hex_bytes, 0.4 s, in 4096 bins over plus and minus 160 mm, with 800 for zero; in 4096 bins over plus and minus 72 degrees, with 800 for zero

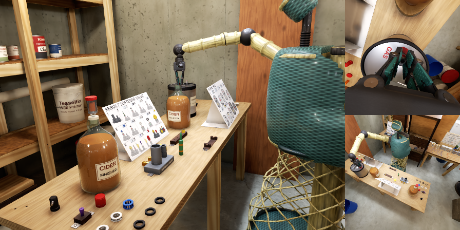R 45 290 1918, 0 100 0, -98 0 18, 13. Base. Camera 564, -1 27 96, 100 4 0

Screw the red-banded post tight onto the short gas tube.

8008018058067F9D23EBA800800800
